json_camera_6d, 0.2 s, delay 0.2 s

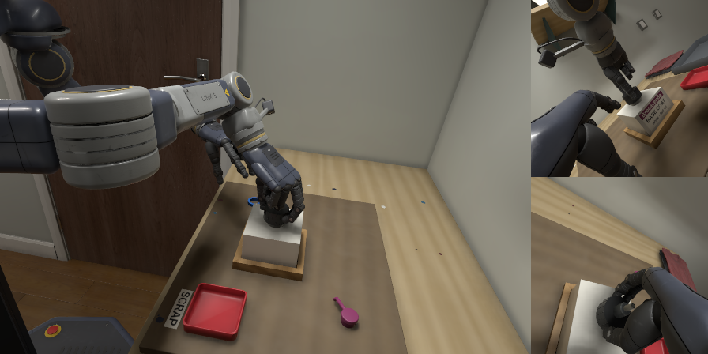R 22 65 668, -8 87 49, 86 32 -41, 40, tips 16 18 124, 24 74 125, 5 73 125, -10 40 58, -21 40 53. L -75 -3 779, 34 94 7, -62 17 76, 96, tips 15 12 123, 24 -104 125, 6 -106 125, -10 -40 66, -21 -39 60. Base. Camera 514, 8 -87 -49
{"right": {"position": [0.022, 0.065, 0.668], "rotation": [0.510, -0.390, 0.766, 0.856, 0.316, -0.410], "gripper": 0.040, "thumb": [0.016, 0.018, 0.124], "index": [0.024, 0.074, 0.125], "middle": [0.005, 0.073, 0.125], "ring": [-0.010, 0.040, 0.058], "little": [-0.021, 0.040, 0.053]}, "left": {"position": [-0.075, -0.003, 0.779], "rotation": [-0.705, 0.300, -0.643, -0.625, 0.167, 0.763], "gripper": 0.096, "thumb": [0.015, 0.012, 0.123], "index": [0.024, -0.104, 0.125], "middle": [0.006, -0.106, 0.125], "ring": [-0.010, -0.040, 0.066], "little": [-0.021, -0.039, 0.060]}, "base": [0.000, 0.000, 0.000]}

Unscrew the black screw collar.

{"right": {"position": [0.021, 0.065, 0.668], "rotation": [-0.276, -0.498, 0.822, 0.957, -0.065, 0.282], "gripper": 0.026, "thumb": [0.017, 0.047, 0.116], "index": [0.022, 0.057, 0.122], "middle": [0.006, 0.057, 0.120], "ring": [-0.011, 0.042, 0.056], "little": [-0.022, 0.042, 0.051]}, "left": {"position": [-0.075, -0.003, 0.779], "rotation": [-0.704, 0.301, -0.643, -0.626, 0.166, 0.762], "gripper": 0.096, "thumb": [0.015, 0.012, 0.123], "index": [0.024, -0.106, 0.124], "middle": [0.006, -0.106, 0.125], "ring": [-0.010, -0.040, 0.066], "little": [-0.022, -0.039, 0.059]}, "base": [0.000, 0.000, 0.000]}
